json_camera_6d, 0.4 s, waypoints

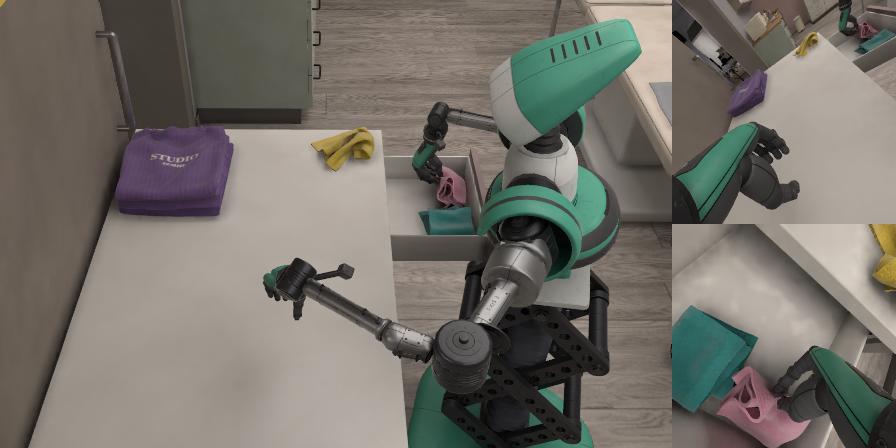R 301 -133 2257, 52 64 56, -85 38 35, 2, tips 6 33 124, 21 47 125, 9 54 126, -13 47 121, -27 48 109. L -89 169 1582, -1 72 69, 27 67 -69, 41, tips 15 -19 124, 21 -75 125, 4 -75 125, -13 -75 122, -27 -77 109. Base. Camera 2139, 1 -74 -67
{"right": {"position": [0.301, -0.133, 2.257], "rotation": [-0.014, 0.665, -0.747, -0.855, 0.380, 0.355], "gripper": 0.002, "thumb": [0.006, 0.033, 0.124], "index": [0.021, 0.047, 0.125], "middle": [0.009, 0.054, 0.126], "ring": [-0.013, 0.047, 0.121], "little": [-0.027, 0.048, 0.109]}, "left": {"position": [-0.089, 0.169, 1.582], "rotation": [0.962, -0.181, 0.207, 0.274, 0.670, -0.690], "gripper": 0.041, "thumb": [0.015, -0.019, 0.124], "index": [0.021, -0.075, 0.125], "middle": [0.004, -0.075, 0.125], "ring": [-0.013, -0.075, 0.122], "little": [-0.027, -0.077, 0.109]}, "base": [0.000, 0.000, 0.000]}

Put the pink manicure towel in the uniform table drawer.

{"right": {"position": [0.268, -0.118, 2.269], "rotation": [-0.006, 0.669, -0.743, -0.882, 0.347, 0.319], "gripper": 0.000, "thumb": [0.021, 0.078, 0.101], "index": [0.019, 0.026, 0.113], "middle": [0.005, 0.039, 0.118], "ring": [-0.011, 0.043, 0.119], "little": [-0.027, 0.048, 0.109]}, "left": {"position": [-0.089, 0.169, 1.582], "rotation": [0.962, -0.181, 0.206, 0.274, 0.670, -0.690], "gripper": 0.041, "thumb": [0.015, -0.019, 0.124], "index": [0.021, -0.074, 0.125], "middle": [0.004, -0.075, 0.125], "ring": [-0.013, -0.075, 0.122], "little": [-0.027, -0.077, 0.109]}, "base": [0.000, 0.000, 0.000]}
